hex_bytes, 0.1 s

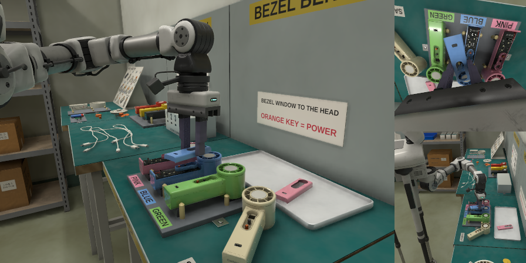R -17 180 544, -4 100 -5, -72 0 69, 33. Base. Camera 290, -1 26 97, 100 4 0

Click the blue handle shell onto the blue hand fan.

83085785D7EC805932CD6800800800
